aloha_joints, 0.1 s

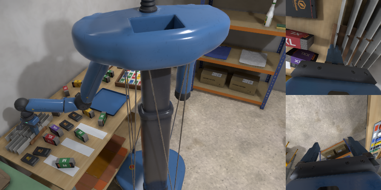R joints 20 -6 136 0 -111 34, 396 -331 142, 30 -11 -95, 78 60 18, 94. L joints 91 21 84 0 -105 -120, 73 697 41, 0 0 -100, 49 87 0, 2. Torso joints 681. Base. Camera -924 184 1040, 76 -12 -63, -18 -98 -3
[1.586, 0.367, 1.460, 0.001, -1.825, -2.102, 0.02, 0.352, -0.113, 2.373, 0.003, -1.933, 0.585, 1.00, 0.681, 0.000, 0.000, 0.000]

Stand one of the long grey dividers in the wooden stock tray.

[1.586, 0.369, 1.472, 0.001, -1.839, -2.101, 0.00, 0.352, -0.113, 2.373, 0.003, -1.932, 0.585, 1.00, 0.681, 0.000, 0.000, 0.000]
